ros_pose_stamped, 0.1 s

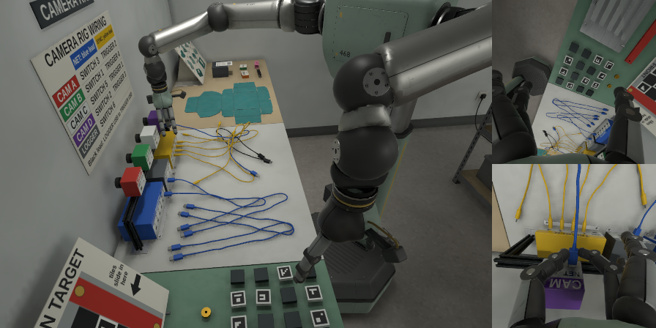R 479 -627 178, 0 2 -100, 48 88 1, 11, tips 0 -15 144, 23 78 145, 0 13 146, -23 80 145. L 644 279 335, 1 0 -100, 94 -33 1, 126, tips 0 76 145, 23 -102 129, 0 -74 147, -23 -102 129. Base. Camera 949 408 791, -51 -60 -62, -73 68 -5
right_pose: {position: {x: 0.4795, y: -0.6269, z: 0.1775}, orientation: {x: -0.249, y: -0.968, z: -0.009, w: 0.003}}
right_gripper: {position: 0.0107}
right_thumb: {thumb_x: 0.0000, thumb_y: -0.0155, thumb_z: 0.1444}
right_index: {index_x: 0.0230, index_y: 0.0776, index_z: 0.1449}
right_middle: {middle_x: 0.0000, middle_y: 0.0129, middle_z: 0.1460}
right_ring: {ring_x: -0.0230, ring_y: 0.0799, ring_z: 0.1445}
left_pose: {position: {x: 0.6443, y: 0.2795, z: 0.3347}, orientation: {x: 0.815, y: 0.580, z: 0.002, w: 0.003}}
left_gripper: {position: 0.1261}
left_thumb: {thumb_x: 0.0000, thumb_y: 0.0755, thumb_z: 0.1450}
left_index: {index_x: 0.0230, index_y: -0.1022, index_z: 0.1292}
left_middle: {middle_x: 0.0000, middle_y: -0.0741, middle_z: 0.1465}
left_ring: {ring_x: -0.0230, ring_y: -0.1022, ring_z: 0.1292}
base: {forward: 0.0000, left: 0.0000, turn_left: 0.000}

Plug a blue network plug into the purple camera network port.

right_pose: {position: {x: 0.4828, y: -0.6276, z: 0.1771}, orientation: {x: -0.249, y: -0.968, z: -0.008, w: 0.002}}
right_gripper: {position: 0.0003}
right_thumb: {thumb_x: 0.0000, thumb_y: 0.0095, thumb_z: 0.1314}
right_index: {index_x: 0.0230, index_y: 0.0786, index_z: 0.1449}
right_middle: {middle_x: 0.0000, middle_y: -0.0231, middle_z: 0.1240}
right_ring: {ring_x: -0.0230, ring_y: 0.0805, ring_z: 0.1444}
left_pose: {position: {x: 0.6446, y: 0.2793, z: 0.3347}, orientation: {x: 0.815, y: 0.580, z: 0.003, w: 0.004}}
left_thumb: {thumb_x: 0.0000, thumb_y: 0.0757, thumb_z: 0.1449}
left_index: {index_x: 0.0230, index_y: -0.1019, index_z: 0.1299}
left_ring: {ring_x: -0.0230, ring_y: -0.1019, ring_z: 0.1299}
base: {forward: 0.0001, left: 0.0000, turn_left: 0.000}
